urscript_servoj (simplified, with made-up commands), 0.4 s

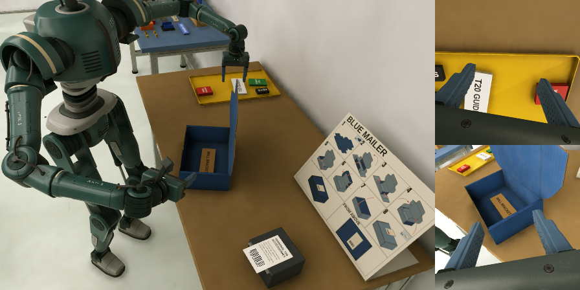R joints 56 48 -55 67 -46 78 -87, 534 -206 1046, 0 93 -37, 100 1 0, 65. L joints 56 79 -63 97 -96 84 -44, 408 463 974, 0 -1 -100, -87 -49 1, 81. Torso joints 478. Base. Camera 904 -804 1763, -30 69 -66, 90 44 4
right: servoj([0.9700, 0.8312, -0.9573, 1.1703, -0.7941, 1.3591, -1.5191])
right: rq_move(104)
left: servoj([0.9737, 1.3808, -1.1068, 1.6878, -1.6823, 1.4623, -0.7666])
left: rq_move(66)
set_torso([0.478])
set_base([0.000, 0.000, 0.0000])

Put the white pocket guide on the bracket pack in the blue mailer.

left: servoj([0.9658, 1.3694, -1.0877, 1.3954, -1.6618, 1.4439, -1.0152])
